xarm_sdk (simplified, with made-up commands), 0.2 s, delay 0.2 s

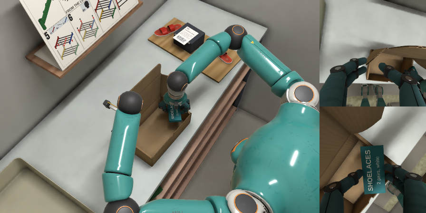R 480 -74 116, 10 -13 -99, -80 -60 0, 46, tips 0 -30 145, 12 33 147, -12 34 146. L 546 155 247, 30 -14 -94, 6 -99 16, 26, tips 0 22 145, 12 -21 147, -12 -21 147. Base. Camera 121 565 1195, 32 -47 -82, -83 -56 0
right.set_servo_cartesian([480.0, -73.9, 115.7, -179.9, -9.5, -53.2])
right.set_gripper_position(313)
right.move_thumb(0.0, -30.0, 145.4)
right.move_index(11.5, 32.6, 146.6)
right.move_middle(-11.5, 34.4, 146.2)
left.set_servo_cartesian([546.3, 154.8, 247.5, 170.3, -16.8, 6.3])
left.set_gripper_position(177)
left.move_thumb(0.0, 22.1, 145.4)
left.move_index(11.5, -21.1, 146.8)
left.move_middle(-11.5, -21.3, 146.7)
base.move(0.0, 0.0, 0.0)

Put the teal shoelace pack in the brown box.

right.set_servo_cartesian([511.9, -32.7, 113.1, -179.5, -9.5, -55.0])
right.set_gripper_position(214)
right.move_thumb(0.0, -21.7, 143.6)
right.move_index(11.5, 21.1, 144.5)
right.move_middle(-11.5, 32.7, 146.1)
left.set_servo_cartesian([546.3, 155.0, 247.3, 170.2, -16.8, 6.3])
left.set_gripper_position(176)
left.move_thumb(0.0, 22.1, 145.5)
left.move_index(11.5, -21.0, 146.9)
left.move_middle(-11.5, -21.4, 146.7)
base.move(0.0, 0.1, 0.0)
